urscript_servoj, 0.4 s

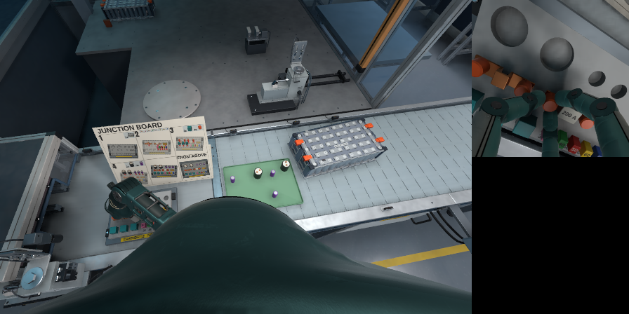R joints -51 16 79 29 -68 131, 324 376 55, 0 0 -100, 9 -100 0, 14, tips 0 -16 153, 13 8 153, -13 8 152. Torso joints 827. Base. Camera 96 -4 855, 50 -4 -87, -8 -100 0
servoj([-0.8838, 0.2874, 1.3854, 0.5074, -1.1815, 2.2866])
rq_move(230)
set_thumb([0.000, -0.016, 0.153])
set_index([0.013, 0.008, 0.153])
set_middle([-0.013, 0.008, 0.152])
set_torso([0.827])
set_base([0.000, 0.000, 0.0000])

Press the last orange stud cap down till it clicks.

servoj([-0.8829, 0.2882, 1.3931, 0.5097, -1.1939, 2.2822])
rq_move(217)
set_thumb([0.000, -0.020, 0.152])
set_index([0.017, 0.010, 0.152])
set_middle([-0.018, 0.010, 0.151])
set_base([0.000, 0.000, -0.0002])
